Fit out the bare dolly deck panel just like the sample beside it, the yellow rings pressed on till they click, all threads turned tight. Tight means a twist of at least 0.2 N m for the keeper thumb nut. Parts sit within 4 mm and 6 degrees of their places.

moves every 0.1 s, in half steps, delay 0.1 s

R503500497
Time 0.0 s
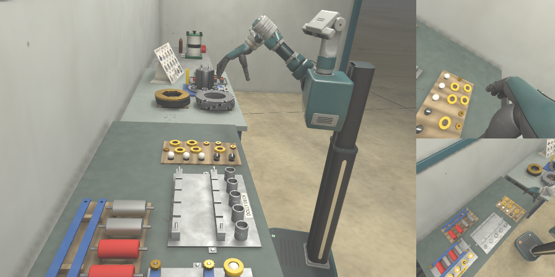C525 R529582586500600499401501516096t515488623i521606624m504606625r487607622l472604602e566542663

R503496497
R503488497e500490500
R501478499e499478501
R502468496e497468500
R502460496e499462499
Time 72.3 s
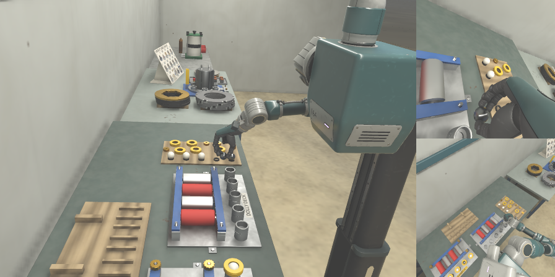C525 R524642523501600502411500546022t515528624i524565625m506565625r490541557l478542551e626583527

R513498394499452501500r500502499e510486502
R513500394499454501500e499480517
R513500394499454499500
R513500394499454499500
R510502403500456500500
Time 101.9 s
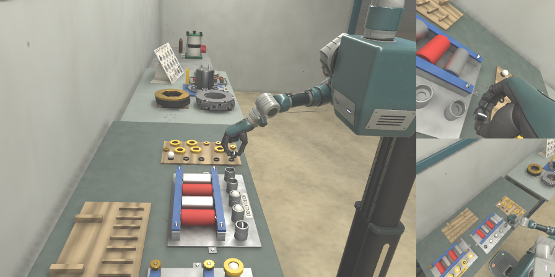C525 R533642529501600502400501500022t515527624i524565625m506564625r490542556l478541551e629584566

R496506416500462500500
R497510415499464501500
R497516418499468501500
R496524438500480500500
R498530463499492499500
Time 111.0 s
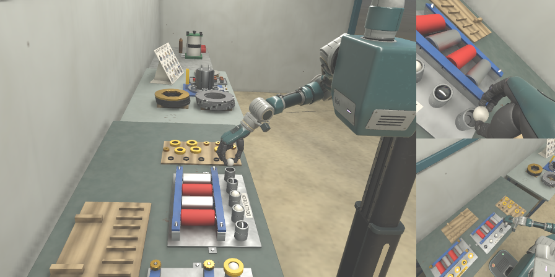C525 R531648527501600501402501478022t515528624i524566625m506565625r490543556l478542551e625582569

hold
hold
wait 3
R499500499
hold
hold
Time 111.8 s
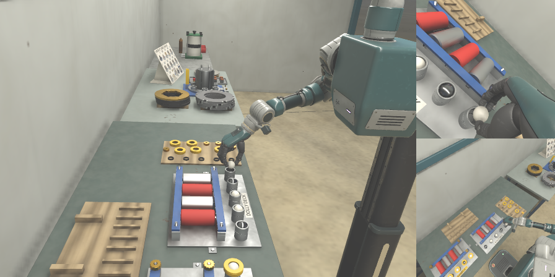C525 R530649527501600502402501478023t515528624i524566625m507565625r490543556l478542551e625582569

hold
R500506497
R502514496
R502518496
R500518497
hold
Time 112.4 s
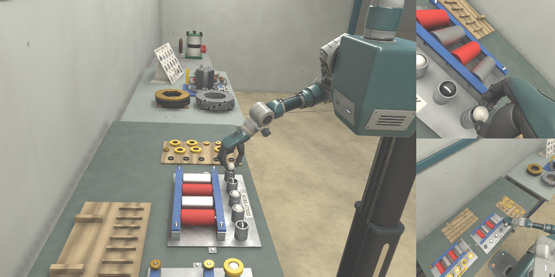C525 R530652527501600502402501478023t515528624i524566625m507565625r490543556l478542551e625584568

hold
hold
Rt501506499i500497499m500498499
Rt500501500i500499500m500499500
R500496497t500499500i500501500m500501500
R500492497t500499500i500502500m500502500
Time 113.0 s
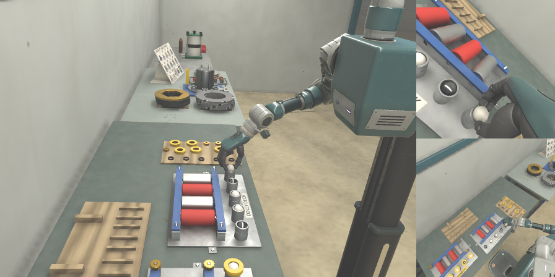C525 R530652527501600502402501478025t515526624i524567626m507565625r490543556l478542551e625584568

R501480499t500498500i500502500m500503500
R501468504500502500500t500501500i499500500m500499500
R496460531500508500500t500495500i500505500m500505500r500499504l500498503
R492460562500518500500t500490500i500510500m500511500l500499503
R489470585500534500500t500486500i500514500m500515500r500498507l501498506
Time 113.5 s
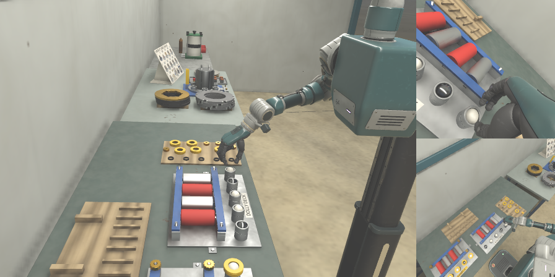C525 R530645531501600502402501482031t514524624i524571626m507569625r490542558l478541552e626578571

R487484594500550500500r500499504l501499503
R489492596500556500500
R488498599501556501500r500500502l500500502
R488500599503556500500e499532479
R487504597501556499500r500500502e488532484
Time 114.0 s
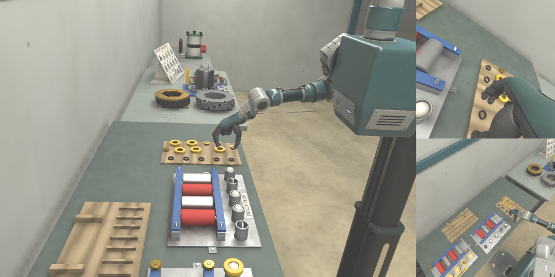C525 R526642560501600501405501532056t514511624i524583626m507582625r490540564l478540557e630585565

R487508597500556500500r500500502l500500502e478536482
R487516594501556501500e471538481
R489532585503552500500l501500501
R491546572503542500500l501499501
R494550544501524499500
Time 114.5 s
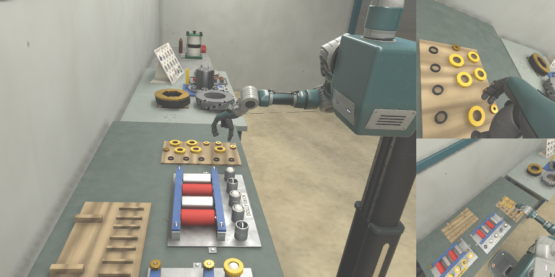C525 R523647583501600501429500570057t514511624i524583626m507582625r490540566l478540559e623595560

R498542516501510499500
R500524500
R500506497501500501500
hold
hold
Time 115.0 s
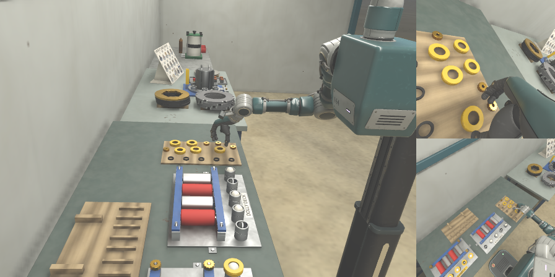C525 R523654587501600501434500575057t514511624i524583626m507582625r490540566l479539560e621597558

R501512499
R501526499
R502536496
R503536497t501503500i500497500m500497500
R501528499t501505500i500495500m500495500
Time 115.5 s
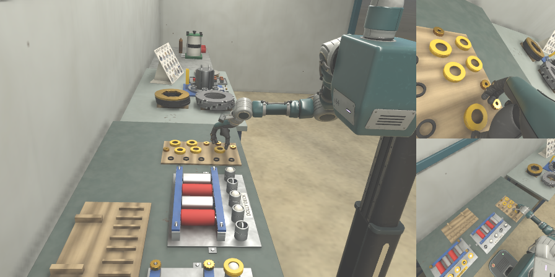C525 R523661587501600501434500575055t515512624i524582626m507582625r490540566l479539560e620600556

R501518499
R500508497t500504500i500495500m500495500
Rt500504500i500495500m500495500
Rt500501500i500499500m499500500
Rt500509499i500497499m500498499r500500499l500501498
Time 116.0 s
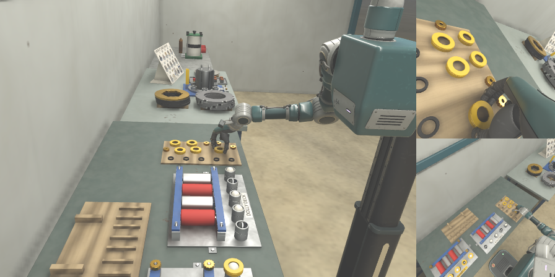C525 R523664587501600501434500575046t515515625i524577626m506577625r490540566l479539560e620601555

Rt501517497i499493499m500494498r500500497l501500497
Rt502522495i499490498m500490497l501500497
R501496499t502520496r500500497l501500497
R501476499t501521496i499487498m500488498r500500497e502488514
R500452494l500500498e508478520
R502426476500492500500r500500497l500500498
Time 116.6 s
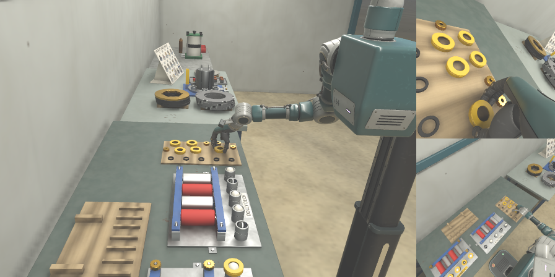C525 R523660587501600502434500575043t515518624i524576625m506576625r490540561l479539556e621599557

R506414451500482500500
R507426422500468500500t502522495i498489498r500501497l500501498
R507446403500454500500
R510468391500446500500
R511482389500444500500r500501498l500501498e518462525
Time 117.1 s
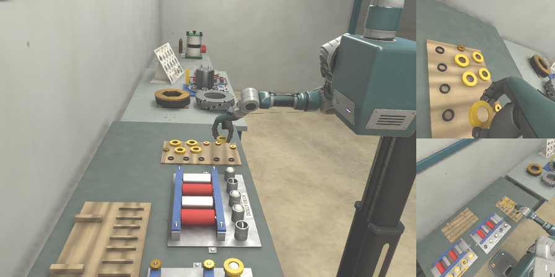C525 R524643569501600502416500555043t515517624i524575625m507575625r490541558l479540553e628590562

R511494386499442499500
R509498384499442499500
R508500383499442501500r499502499l500501500
R508500383499442501500
R509500384499444499500
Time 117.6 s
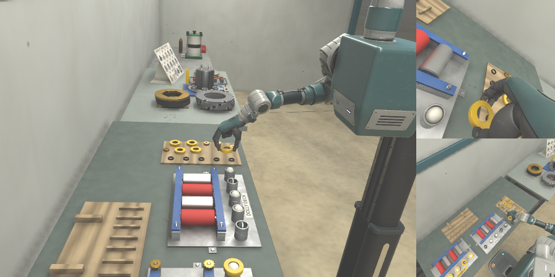C525 R527642539501600502400500505043t515517624i524575625m507575625r490543556l478542551e626583568

R508500386499444499500
R508500386499442501500
R509500384499442501500
R509500384499442499500
R509500384499444499500
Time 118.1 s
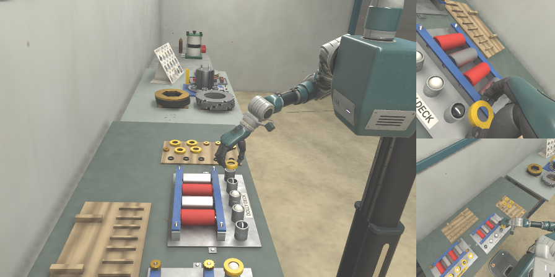C525 R530642506501600502414502449043t515517624i524575625m507575625r490543556l478542551e611584572

R506500384499444501500
R508500383499442501500
R509500384500442500500
R509502384499442499500
R509504384499444499500
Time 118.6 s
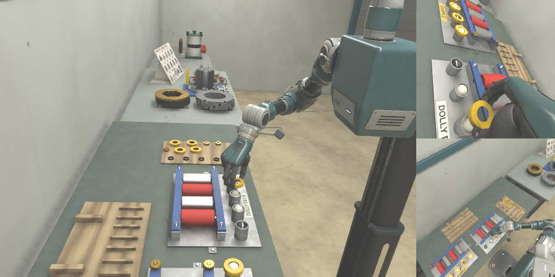C525 R532643479500600502446502416043t515517624i524575625m507575625r490543556l478542551e591598561

R509506384499446501500
R509514387499456501500e439548417
R509524396500468500500
R508534427499482499500
R507536461
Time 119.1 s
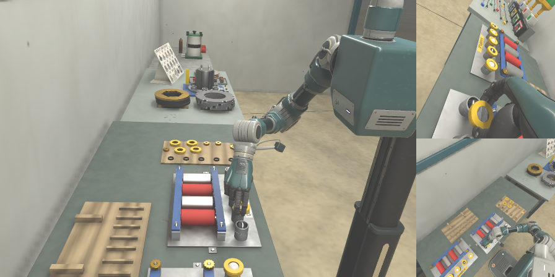C525 R534648449501600502484502401043t515517624i524575625m507575625r490543556l478542551e576609541

R505524487499500501500
R503508497
hold
hold
R500502497
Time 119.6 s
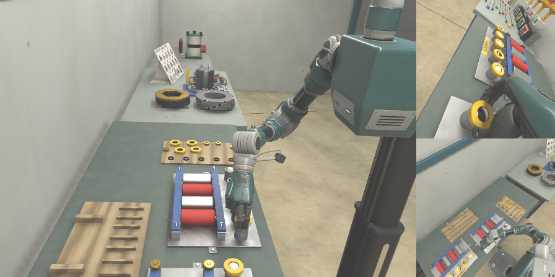C525 R534651448500600501484501401043t515517624i524575625m507575625r490543556l478542551e577610540

R501506499500500503500
R501510499
R504514499501500501500
R503516497
R503516497
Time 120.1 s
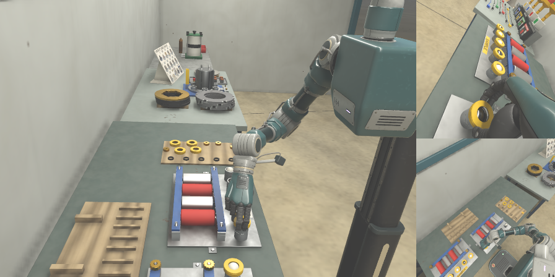C525 R534654448499600502484501401043t515517624i524575625m507575625r490543556l478542551e578611540

hold
R501502499
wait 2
R501504499t504536489i498482496m499482494r500500501
R501506499t507552476i497472492m499474489
R501512499t507554474i497471491m499473488
